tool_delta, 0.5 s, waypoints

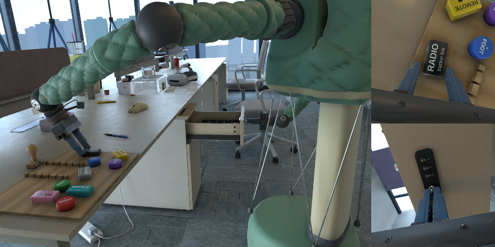R 370 535 1730, -98 0 21, 0 100 0, 4. L -378 358 923, 48 88 -2, -4 0 -100, 44. Base. Camera 1140, -2 29 96, 100 5 0

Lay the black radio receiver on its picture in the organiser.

R500500500500500500496 L499500500500500500457 B500500500
